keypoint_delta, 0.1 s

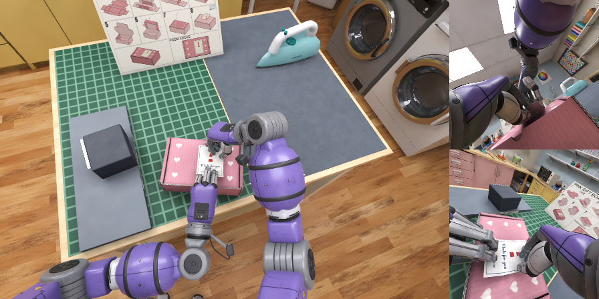R 20 630 293, -3 99 -12, -79 5 61, 9, tips 15 34 125, 21 59 125, 4 57 124, -12 58 121. L -1 621 222, 5 50 86, -4 87 -50, 0, tips 16 -41 124, 24 -53 125, 6 -52 125, -10 -42 56. Base. Camera 719, 6 90 44, 100 -6 0

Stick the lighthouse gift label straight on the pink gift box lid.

R501504500503499496496500501t500500500i500499500m499506503r500503501 L500500500t500501500i500499500m500499500r500500500
